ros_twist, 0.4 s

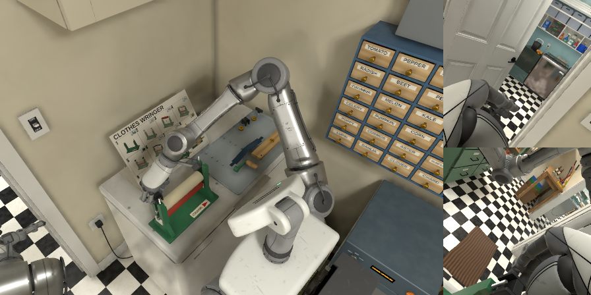R 499 61 246, 23 1 -97, -7 100 -1, 23, tips 16 32 134, 25 71 135, 7 71 135, -11 46 60. L 605 422 376, 62 -65 -44, -69 -72 7, 104, tips 9 10 133, 25 -112 135, 6 -113 135, -11 -113 131. Base. Camera -74 335 1124, 47 -49 -73, -71 -70 1

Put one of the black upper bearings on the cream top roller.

right_twist: {linear: {x: 0.000, y: -0.002, z: -0.018}, angular: {x: 0.01, y: -0.01, z: -0.02}}
right_gripper: {position: 0.008}
right_thumb: {thumb_x: 0.000, thumb_y: 0.000, thumb_z: 0.000}
right_index: {index_x: 0.000, index_y: 0.000, index_z: 0.000}
right_middle: {middle_x: 0.000, middle_y: 0.000, middle_z: 0.000}
right_ring: {ring_x: 0.000, ring_y: 0.000, ring_z: 0.000}
left_twist: {linear: {x: 0.000, y: 0.000, z: 0.000}, angular: {x: 0.00, y: 0.00, z: 0.00}}
left_gripper: {position: 0.104}
left_thumb: {thumb_x: 0.000, thumb_y: 0.000, thumb_z: 0.000}
left_index: {index_x: 0.000, index_y: 0.000, index_z: 0.000}
left_middle: {middle_x: 0.000, middle_y: 0.000, middle_z: 0.000}
left_ring: {ring_x: 0.000, ring_y: 0.000, ring_z: 0.000}
cmd_vel: {linear: {x: 0.000, y: 0.000}, angular: {z: 0.000}}
